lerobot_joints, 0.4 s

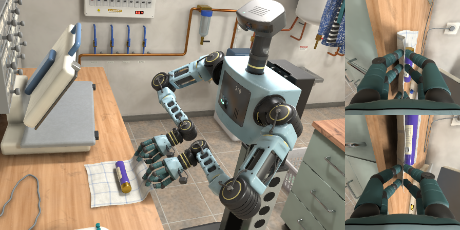R joints 51 38 -103 127 -16 -92 100, 428 -85 42, 86 -1 -50, 50 0 86, 0, tips 19 -8 132, 19 7 133, -19 6 134, -19 -9 133. L joints 52 33 -102 124 -15 -93 -80, 431 62 42, 86 0 -51, 51 -1 86, 0, tips 19 10 133, 19 -5 133, -19 -6 133, -19 10 133. Torso joints 740. Base. Camera 733 912 845, -34 -80 -49, -94 33 11
{"right_j1.pos": 51.0, "right_j2.pos": 37.5, "right_j3.pos": -102.5, "right_j4.pos": 126.5, "right_j5.pos": -16.2, "right_j6.pos": -91.8, "right_j7.pos": 100.2, "right_grip.pos": 0, "right_thumb_x.pos": 18.5, "right_thumb_y.pos": -8.4, "right_thumb_z.pos": 132.4, "right_index_x.pos": 18.6, "right_index_y.pos": 7.4, "right_index_z.pos": 132.9, "right_middle_x.pos": -18.6, "right_middle_y.pos": 6.4, "right_middle_z.pos": 133.6, "right_ring_x.pos": -18.6, "right_ring_y.pos": -9.0, "right_ring_z.pos": 133.1, "left_j1.pos": 51.8, "left_j2.pos": 32.8, "left_j3.pos": -102.4, "left_j4.pos": 123.6, "left_j5.pos": -14.5, "left_j6.pos": -92.7, "left_j7.pos": -80.4, "left_grip.pos": 0, "left_thumb_x.pos": 18.6, "left_thumb_y.pos": 9.8, "left_thumb_z.pos": 132.6, "left_index_x.pos": 18.6, "left_index_y.pos": -5.2, "left_index_z.pos": 133.3, "left_middle_x.pos": -18.6, "left_middle_y.pos": -6.0, "left_middle_z.pos": 133.1, "left_ring_x.pos": -18.6, "left_ring_y.pos": 10.2, "left_ring_z.pos": 132.7, "t1.pos": 740.3, "forward.pos": 0.0, "left.pos": 0.0, "turn_left.pos": 0.0}

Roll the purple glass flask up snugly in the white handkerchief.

{"right_j1.pos": 59.8, "right_j2.pos": 37.6, "right_j3.pos": -87.9, "right_j4.pos": 119.8, "right_j5.pos": 14.4, "right_j6.pos": -83.2, "right_j7.pos": 87.1, "right_grip.pos": 0, "right_thumb_x.pos": 18.5, "right_thumb_y.pos": 9.1, "right_thumb_z.pos": 123.9, "right_index_x.pos": 18.6, "right_index_y.pos": -17.1, "right_index_z.pos": 119.4, "right_middle_x.pos": -18.6, "right_middle_y.pos": -18.6, "right_middle_z.pos": 119.1, "right_ring_x.pos": -18.6, "right_ring_y.pos": 13.5, "right_ring_z.pos": 120.1, "left_j1.pos": 60.1, "left_j2.pos": 32.9, "left_j3.pos": -88.1, "left_j4.pos": 116.7, "left_j5.pos": 14.5, "left_j6.pos": -84.2, "left_j7.pos": -93.4, "left_grip.pos": 0, "left_thumb_x.pos": 18.6, "left_thumb_y.pos": -5.9, "left_thumb_z.pos": 124.4, "left_index_x.pos": 18.6, "left_index_y.pos": 19.1, "left_index_z.pos": 119.1, "left_middle_x.pos": -18.6, "left_middle_y.pos": 18.9, "left_middle_z.pos": 119.4, "left_ring_x.pos": -18.6, "left_ring_y.pos": -14.8, "left_ring_z.pos": 119.9, "t1.pos": 740.1, "forward.pos": 0.0, "left.pos": 0.0, "turn_left.pos": 0.0}
